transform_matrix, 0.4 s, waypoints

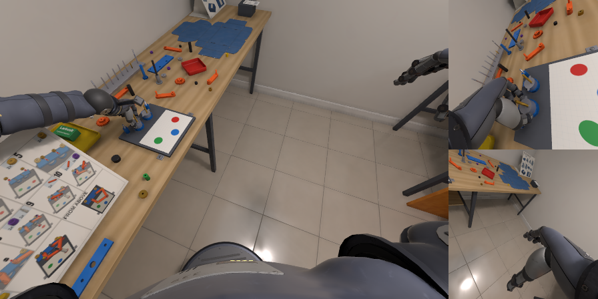R 379 -478 1128, 0 0 -100, 100 0 0, 96, tips 15 -12 123, 21 106 124, 4 106 125, -13 107 122, -28 104 102. L 673 277 846, 0 0 -100, -100 -2 0, 18, tips 16 -23 124, 15 -68 125, 7 -45 63, -11 -43 56, -22 -42 51. Base. Camera 121 -10 1395, 55 -8 -83, -14 -99 0
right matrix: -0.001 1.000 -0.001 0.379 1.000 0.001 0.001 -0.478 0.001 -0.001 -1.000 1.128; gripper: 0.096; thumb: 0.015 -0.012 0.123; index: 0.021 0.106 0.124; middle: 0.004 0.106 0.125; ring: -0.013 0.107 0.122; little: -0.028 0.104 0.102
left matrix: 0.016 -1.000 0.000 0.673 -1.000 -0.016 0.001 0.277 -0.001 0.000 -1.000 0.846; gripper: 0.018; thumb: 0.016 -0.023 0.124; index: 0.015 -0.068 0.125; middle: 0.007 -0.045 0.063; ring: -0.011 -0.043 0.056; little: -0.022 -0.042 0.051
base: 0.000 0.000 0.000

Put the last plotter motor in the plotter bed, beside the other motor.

right matrix: -0.001 1.000 0.000 0.379 1.000 0.001 0.001 -0.478 0.001 0.000 -1.000 1.129
left matrix: 0.016 -1.000 0.000 0.673 -1.000 -0.016 0.001 0.277 -0.001 0.000 -1.000 0.841; gripper: 0.003; thumb: 0.017 -0.038 0.120; index: 0.017 -0.054 0.122
